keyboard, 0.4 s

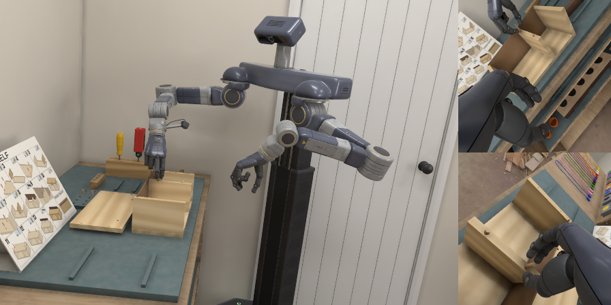R -206 506 1547, -1 100 7, 15 7 -99, 21, tips 15 29 124, 24 65 125, 6 65 125, -10 40 66, -22 39 59. L 109 474 1397, 1 100 -1, 93 -1 -36, 34, tips 15 -22 125, 24 -71 125, 6 -71 126, -10 -40 66, -22 -39 60. Base. Camera 678, 3 25 97, 99 -10 0

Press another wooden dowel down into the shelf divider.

R> r6
